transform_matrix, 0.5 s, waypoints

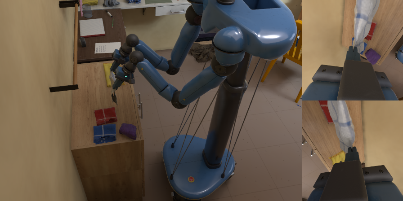R 554 -233 1063, 56 0 -83, 83 0 56, 2. L 553 -67 1065, 56 0 -83, -83 0 -56, 2. Base. Camera 568 1118 2124, -13 -70 -71, -98 17 1
right matrix: -0.003 0.830 0.558 0.554 1.000 0.004 0.000 -0.233 -0.003 0.558 -0.830 1.063; gripper: 0.002
left matrix: 0.003 -0.828 0.561 0.553 -1.000 -0.004 0.000 -0.067 0.002 -0.561 -0.828 1.065; gripper: 0.002
base: 0.000 0.000 0.000

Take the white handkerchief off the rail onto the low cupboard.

right matrix: -0.003 0.860 0.510 0.534 1.000 0.001 0.005 -0.239 0.004 0.510 -0.860 0.936; gripper: 0.000
left matrix: -0.005 -0.860 0.510 0.534 -1.000 0.004 -0.003 -0.072 0.001 -0.510 -0.860 0.936; gripper: 0.000
